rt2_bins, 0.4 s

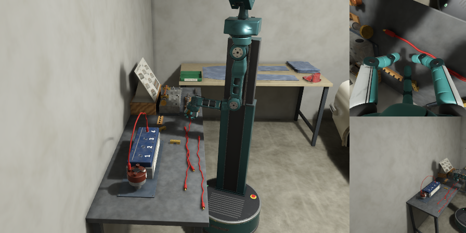R -37 -343 86, -27 -34 -90, 95 7 -31, 29, tips 0 -30 152, 17 10 152, -17 10 152. Base. Camera 1849 286 1069, -83 -33 -44, -37 93 -1

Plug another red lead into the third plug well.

0 81 115 111 168 157 152 205 128 128 128 128 128 128 128 128 128 128 128 128
